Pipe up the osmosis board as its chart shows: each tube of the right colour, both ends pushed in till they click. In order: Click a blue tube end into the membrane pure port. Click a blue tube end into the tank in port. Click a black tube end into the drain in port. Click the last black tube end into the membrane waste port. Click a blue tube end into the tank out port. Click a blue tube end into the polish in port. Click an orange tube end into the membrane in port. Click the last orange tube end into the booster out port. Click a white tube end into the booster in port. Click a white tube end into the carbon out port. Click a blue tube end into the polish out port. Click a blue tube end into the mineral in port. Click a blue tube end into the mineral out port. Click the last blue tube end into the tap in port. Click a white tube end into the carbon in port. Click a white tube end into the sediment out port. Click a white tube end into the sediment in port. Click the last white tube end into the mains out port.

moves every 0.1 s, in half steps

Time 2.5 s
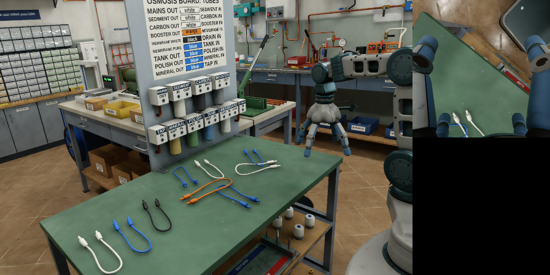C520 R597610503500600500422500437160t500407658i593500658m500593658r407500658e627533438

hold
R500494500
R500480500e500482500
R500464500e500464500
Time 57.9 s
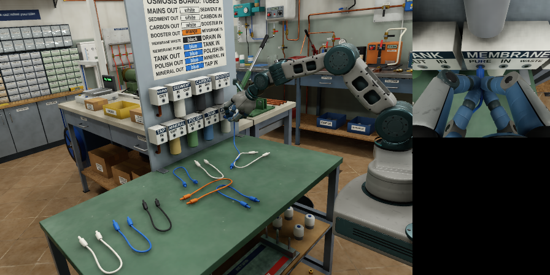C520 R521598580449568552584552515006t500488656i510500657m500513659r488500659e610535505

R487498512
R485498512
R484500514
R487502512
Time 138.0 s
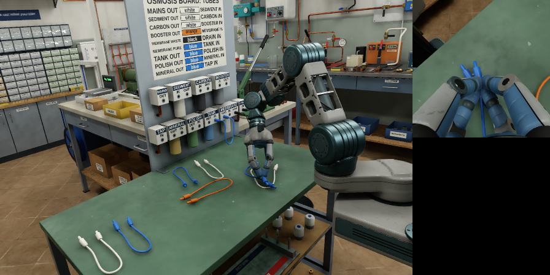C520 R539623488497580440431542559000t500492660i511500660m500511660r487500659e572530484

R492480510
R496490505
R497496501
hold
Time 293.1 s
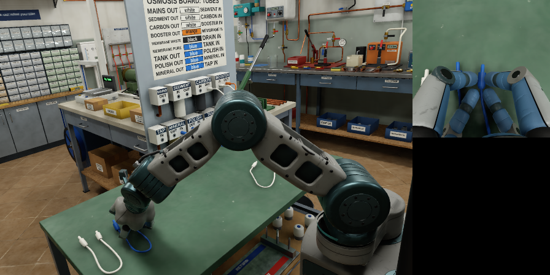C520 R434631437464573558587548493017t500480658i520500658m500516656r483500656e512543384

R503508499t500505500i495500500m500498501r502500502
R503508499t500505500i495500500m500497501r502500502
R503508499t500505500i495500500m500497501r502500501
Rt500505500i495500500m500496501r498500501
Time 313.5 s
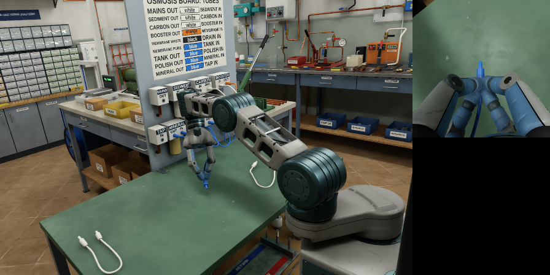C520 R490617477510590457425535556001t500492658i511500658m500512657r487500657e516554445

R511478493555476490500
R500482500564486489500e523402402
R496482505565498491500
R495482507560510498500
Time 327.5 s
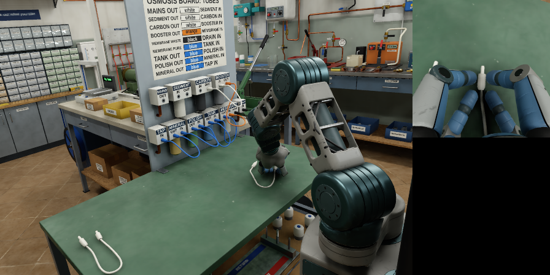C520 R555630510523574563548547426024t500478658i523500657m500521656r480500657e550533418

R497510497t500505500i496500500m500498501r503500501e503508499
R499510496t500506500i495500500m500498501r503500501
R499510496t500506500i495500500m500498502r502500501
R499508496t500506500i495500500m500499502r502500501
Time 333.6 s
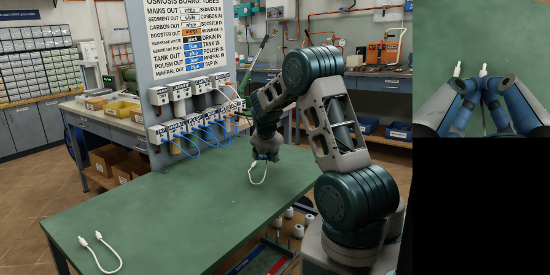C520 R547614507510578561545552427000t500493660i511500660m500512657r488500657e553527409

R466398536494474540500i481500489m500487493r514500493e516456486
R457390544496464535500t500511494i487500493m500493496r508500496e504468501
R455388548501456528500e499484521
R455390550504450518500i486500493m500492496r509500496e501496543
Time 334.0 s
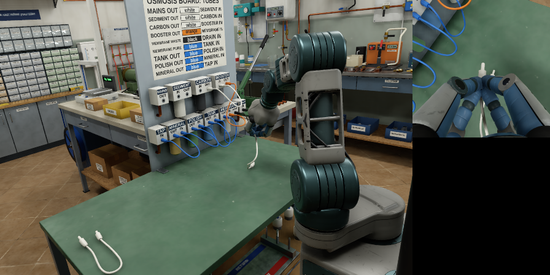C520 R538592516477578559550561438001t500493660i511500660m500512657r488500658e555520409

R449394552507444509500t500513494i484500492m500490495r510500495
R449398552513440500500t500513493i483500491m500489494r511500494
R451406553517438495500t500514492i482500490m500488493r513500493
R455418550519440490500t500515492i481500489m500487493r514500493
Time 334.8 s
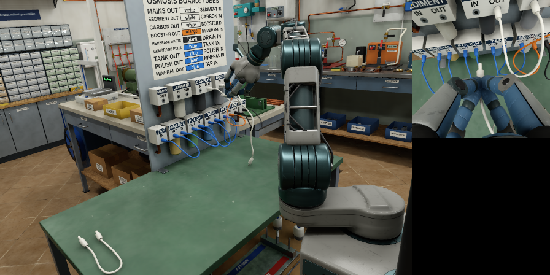C520 R518559535449574545584554507000t500493660i511500660m500512657r488500658e557525441

R454468545519464483500
R442480556512476491500
R435494568e490528588
R441500564e487528576
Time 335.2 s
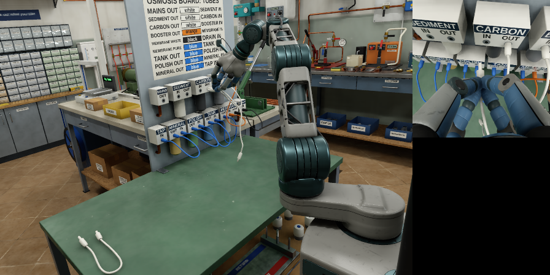C520 R506556548448574542585547522000t500493660i511500660m500512657r488500657e556529460

R451500546e488520557
R474498525
R492498510
R499498502502500501500
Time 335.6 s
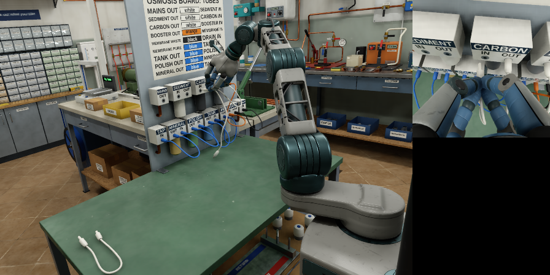C520 R501556552447574542585548522000t500493660i511500660m500512657r488500657e554531468

R500498500
hold
hold
hold
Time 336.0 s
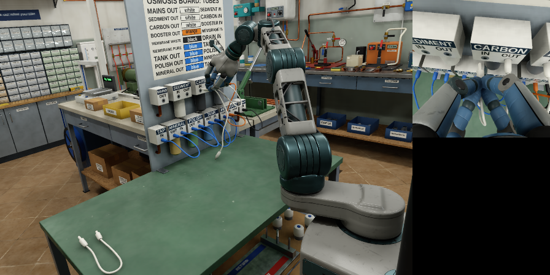C520 R501556552447574543585548522000t500493660i511500660m500512657r488500657e554531467

hold
R499502504500506500500
R496504505501512503500
R494504504501516503500
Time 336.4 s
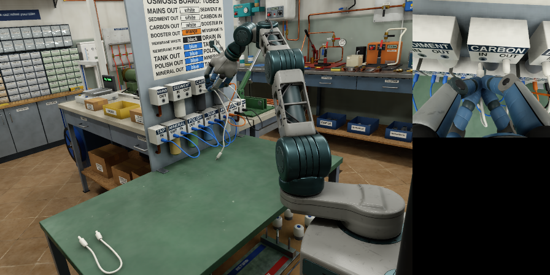C520 R500557553449573546585549518000t500493660i511500660m500512657r488500657e553532466

R492504504502518501500
R494504506502516501500
R492504505502512501500
R494504504
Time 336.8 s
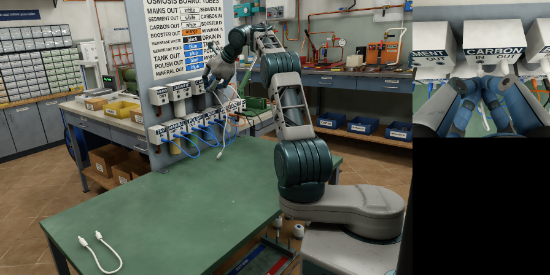C520 R499558554453572551586549510000t500493660i511500660m500512657r488500657e549533461

R496508505
R496510505
R496508505
R496504505
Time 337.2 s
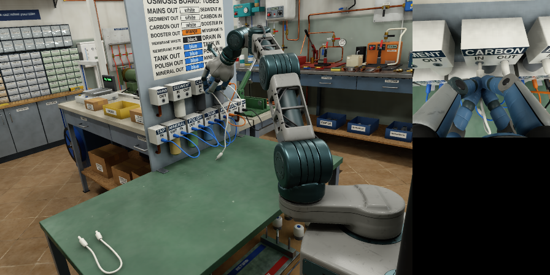C520 R498560555453572551587549509000t500493660i511500660m500512657r488500657e548534460

R494500504
hold
hold
hold
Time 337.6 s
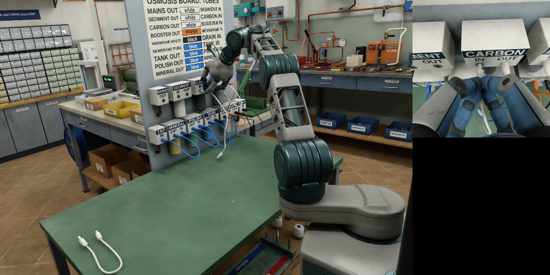C520 R498559556453572551587549510000t500493660i511500660m500512657r488500657e548534461

hold
hold
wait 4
R497498503
R495496507
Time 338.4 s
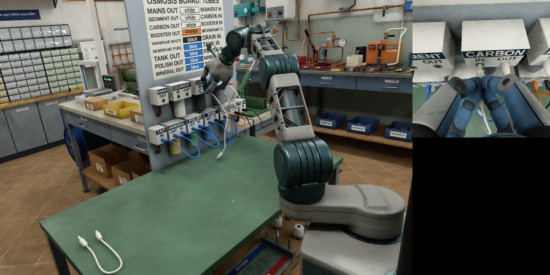C520 R498559556453572551587549510000t500493660i511500660m500512657r488500657e548534461

R493498508
R493500508i481500489
R492500505t500508494i487500492m500492495r509500495
Rt500497497i499500496m500501498r500500498
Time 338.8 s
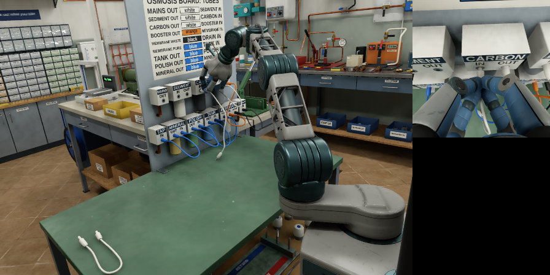C520 R497559557454572551587549509000t500493660i511500660m500512657r488500657e547534463

Rt500490498i507500498m500507500r493500500
Rt500490498i508500498m500508500r493500500
Rt500491500m500507501r493500501
Rm500503501r497500501
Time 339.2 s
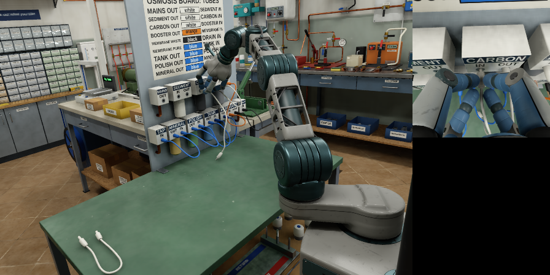C520 R496559557453572551587549510017t500482657i518500657m500519657r481500657e547535463

Rt500498500r499500500
R500502500
R503510499505496504500
R506518496508492507500
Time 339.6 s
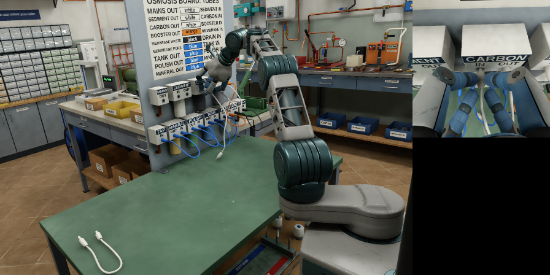C520 R496560557451570552585550512020t500481657i520500657m500520658r480500657e547535462

R506512494506492506500
hold
hold
Rt500505500i496500500m500494500r504500500
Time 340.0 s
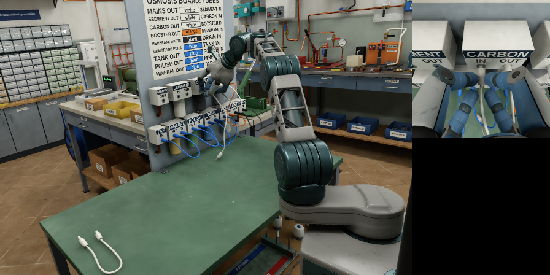C520 R497561556448568552584552516020t500481657i520500657m500520658r480500657e549535460

R500500500
Rt500505500i496500500m500494499r505500500
Rt500505500i495500500m500494499r505500500
Rt500501500m500494500r505500500
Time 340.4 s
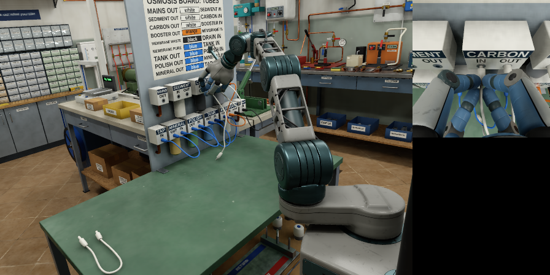C520 R497561556448568552584552516008t500486658i515500658m500513658r486500657e549535460

R500500500t500499500i498500500r505500500
Ri501500500m500494500r505500500
Rm500498499r507500500
Rr508500499
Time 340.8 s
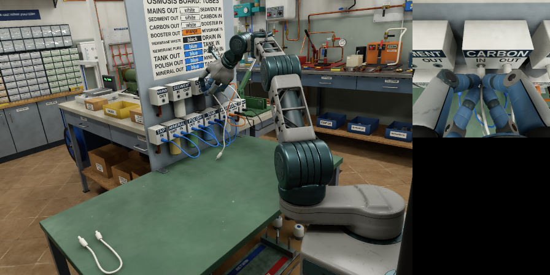C520 R497561556448568552584552515008t500485658i515500658m500512659r487500660e549535460

Rt500502499i497500499m500494497r506500497
Rt500506497i491500496m500488494r510500493
Rt500505500i494500500m500492499r505500498
Ri501500500m500497499r504500498
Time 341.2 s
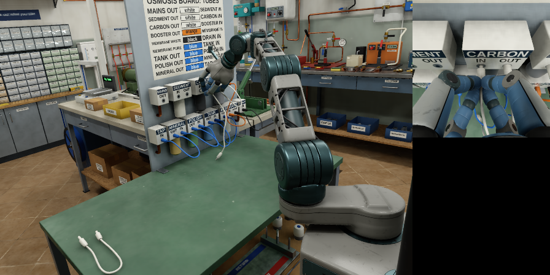C520 R497561556448568552584552515004t500488657i512500658m500511659r487500660e549535460

Rt500501499i497500498m500493496r509500496
Rt500505497i490500495m500487493r515500493
hold
Rm500487494
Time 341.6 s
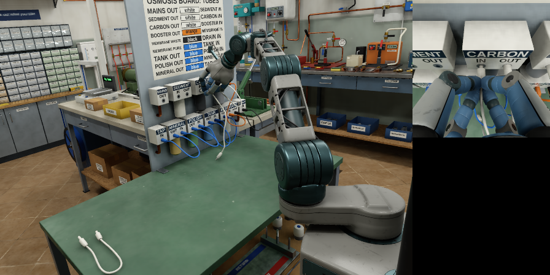C520 R497561556448568552584552515003t500489657i511500657m500511659r488500660e549535460

R494500504
R491500507r515500493
R490498511
R487498512
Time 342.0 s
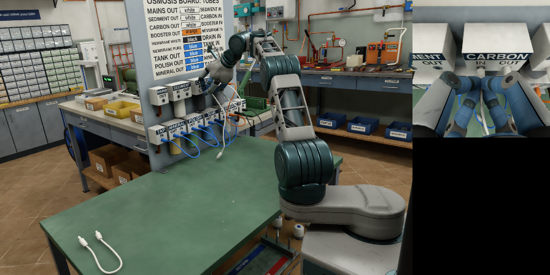C520 R496560557449568552584552515003t500490657i510500657m500511659r488500660e548535461

R487500512
R485502512e495512513
R485502512i493500497
R487502512
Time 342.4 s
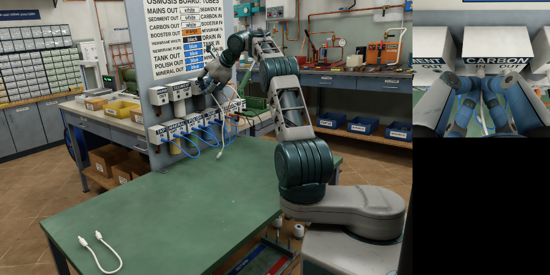C520 R495560558449569552584552515002t500490656i510500657m500511659r488500660e548537463

R487502512
hold
hold
R492504505t500502499i496500497m500490494r512500494
R498502499t500492500i506500499m500502497r499500497
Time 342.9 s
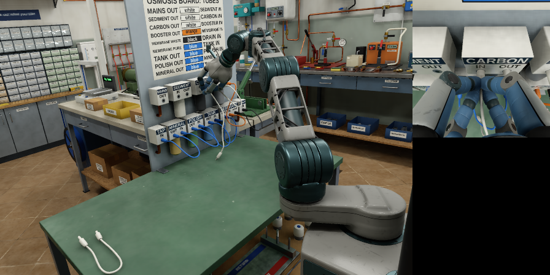C520 R496560558449569552584552515003t500489657i510500657m500511659r488500660e548536463

R505498491t500487500i518500501m500517499r484500499
R514492484t500483501i521500501m500520499r480500499
R527476473t500485501m500518499r481500498
R535466468t500496501i503500500m500504499r496500499
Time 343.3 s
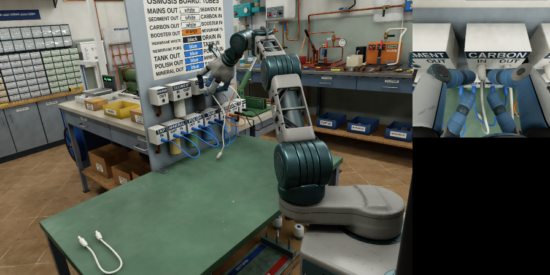C520 R498558555448568552584552516037t500473657i529500657m500529658r471500658e549534459

R540478461498502499500t500489500i510500500m500510499r490500499
R546502455498504499500t500479500i520500500m500520500r481500500
R551528448496504501500t500475500i525500500m500524500r476500500
R558550446494504500500t500483500i518500500e519498430
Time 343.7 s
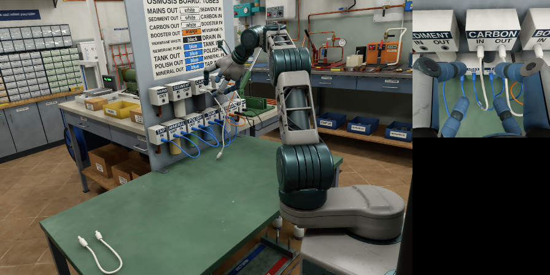C520 R508558545449568552584553513073t500453658i545500658m500545658r455500658e553530448

R559574447492504499500e521502431
R558588446492504497500e522502433
R554596451493502495500
R549602458
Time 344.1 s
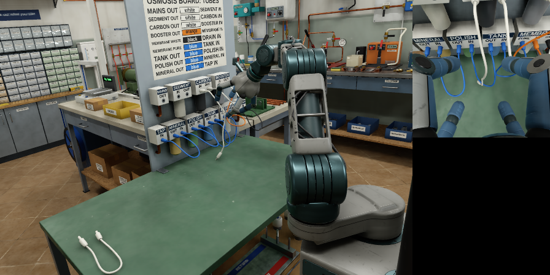C520 R520575534451571550585553509089t500446658i554500658m500554657r446500657e557530434

R542606466496500494500e513496471
R534604472496498492500e505492487
R518592485499494491500
R505574498501492492500
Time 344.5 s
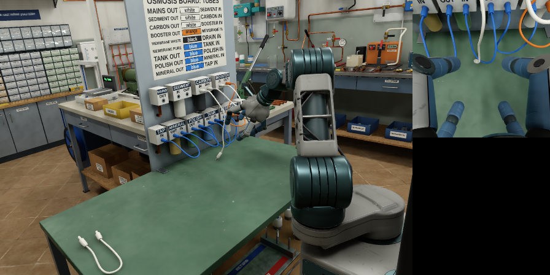C520 R527597529452573548586549510089t500446658i554500658m500554657r446500657e560530431

R500544500
hold
hold
hold
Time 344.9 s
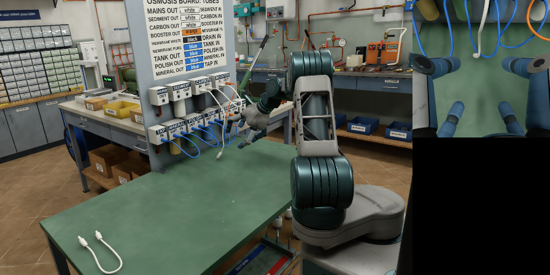C520 R527602529453574548587547512089t500446658i554500658m500554657r446500657e560531432

R508504490507492488500t500506500i494500500m500494500r506500500e495488485
R515510476516484474500t500512500i488500500m500488500r512500500e491478467
R519518460520476463500t500512500i488500500m500488500r512500500e487474455
R519524454521470454500t500512500i487500500m500488500r512500500
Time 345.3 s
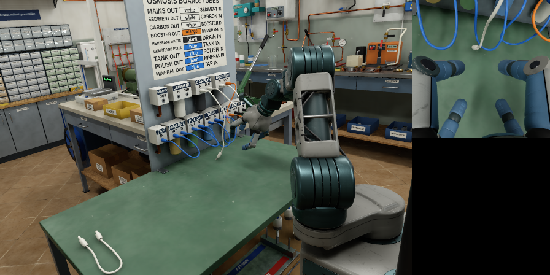C520 R529604524460577550592531525070t500456658i545500658m500545657r454500658e558527427

R514528454520466452500t500512500i487500500m500488500r512500500
R509526457518464449500t500502499i497500499m500498499r502500499
R504524465516462449500t500505498i492500498m500493498r508500498
R496524471516460450500t500501500i498500500m500499500r501500500
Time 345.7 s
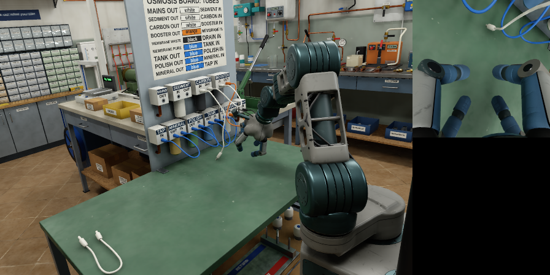C520 R532610515475581553586493551054t500464657i536500657m500537657r463500657e556525417

R489522477515458452500t500506499i493500498m500494499r507500499
R486518480513458452500t500507498i490500497m500490497r510500497
R479516486513458452500t500502501i499500501m500498501r503500501
R474514491513456452500t500500501i500500501m500500501r501500500
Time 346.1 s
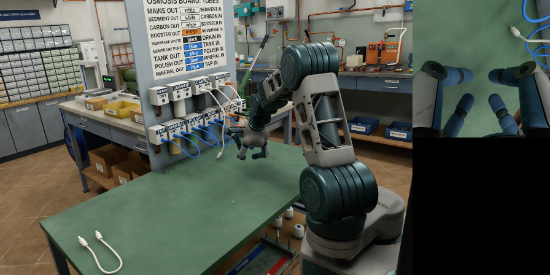C520 R530614511487582555558461572039t500470656i528500655m500529655r471500655e552526414

R465512498515456452500t500503499i496500499m500496499r504500499
R457508508514456454500t500499500i503500501m500501501r498500501
R442506519516458457500t500498501i503500501
R432502535517464464500
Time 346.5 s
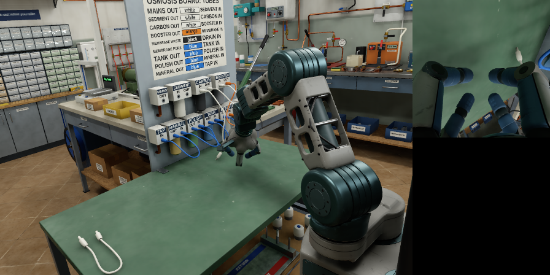C520 R521616513495579561516440578042t500469657i530500657m500530657r470500657e546528415

R424498551516476480500e454534534
R424494564514488497500e457536542
R444494567509496503500e467530543
R466498558507500505500
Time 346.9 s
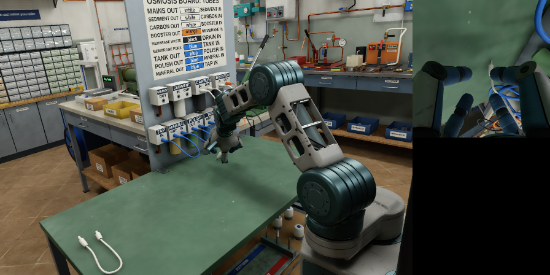C520 R506615525494573568501432574044t500468658i532500657m500531657r468500657e537535423

R487500536505502504500
hold
R499498502501500503500
Rm500501500
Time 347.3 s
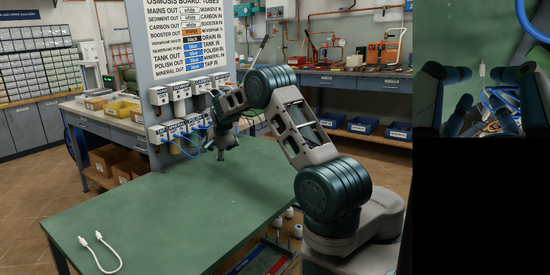C520 R504615530494572569503431572044t500468658i532500657m500531657r468500657e535537426

hold
R500502500t500505500i496500500m500496500r505500500
R497514508
R493526519t500505500i495500500m500496500
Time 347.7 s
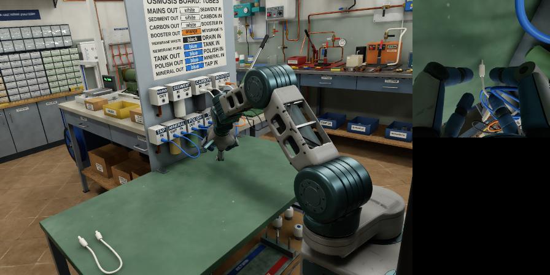C520 R504616530493572569503431572038t500471658i529500657m500529657r471500657e535537427

R492532527500498500500t500501500i499500500m500499500r501500500
R495530530t500504498i494500498m500494498r506500498
R503528533t500501500i498500500m500498500r502500500
R506524536t500503499i496500499m500496499r504500499
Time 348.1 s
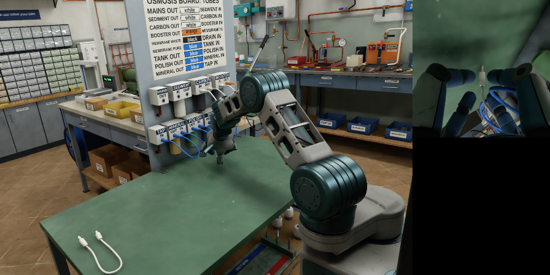C520 R503623537493572569503431572031t500475657i525500656m500525656r476500656e533542434

R509520535500498500500t500505498i492500497m500493497r507500497
R511514529t500503501i497500501m500498501r503500501
R510506520t500502501m500499501
R507500511t500501501i500500502m500500502r500500502
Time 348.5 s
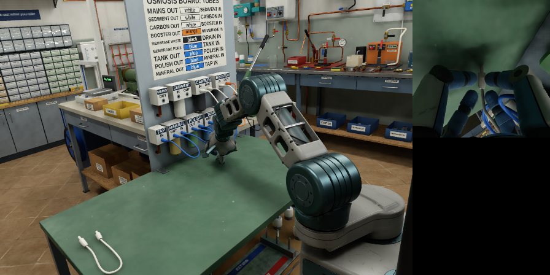C520 R505626543492572569502431572025t500478657i521500657m500522656r479500657e533544439

R504498506t500504500i497500501m500497501r503500501
R505498504t500504500i495500500r505500500
R505498504t500504500i495500500m500496500r505500500
Rt500504500i495500500m500495500r505500500
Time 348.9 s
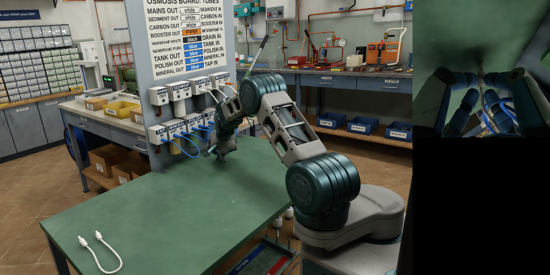C520 R506625544492572569502431572018t500482657i518500658m500519657r483500657e533544440

R504498501t500504500i495500500r505500500
Rt500504500i495500500m500496500r505500500
Rt500504500i495500500m500495500r506500500
R501500503t500505500i495500500m500494500r506500499
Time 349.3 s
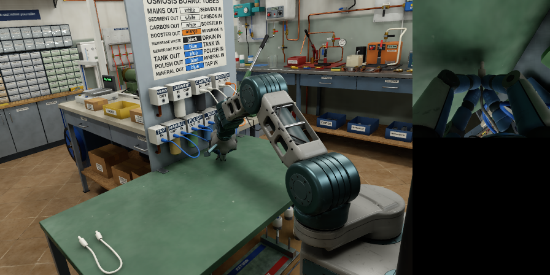C520 R506625544492572569502431572010t500487657i513500658m500516658r486500659e533544440

Rt500505500i494500500m500494499r507500499
R500498500t500505500i494500500m500492499r509500499
R501492498t500506499i493500499m500497498r509500498
R501486496t500507499i491500498m500497498r505500497
